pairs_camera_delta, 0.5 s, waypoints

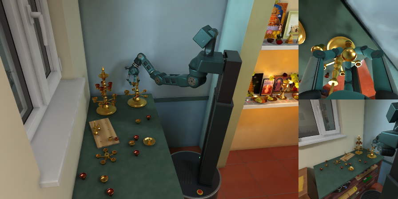R -137 -145 1901, -3 86 51, 92 -17 35, 35, tips 0 -25 152, 23 14 152, -22 13 152. Base. Camera 1019, 3 -86 -51

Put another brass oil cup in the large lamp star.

position x=-4 y=+9 z=+8 rotation rx=+0.1 ry=-0.4 rz=+0.2 grip=-14 thumb thumb_x=+0 thumb_y=+5 thumb_z=-2 index index_x=-9 index_y=-3 index_z=-3 middle middle_x=+9 middle_y=-2 middle_z=-3
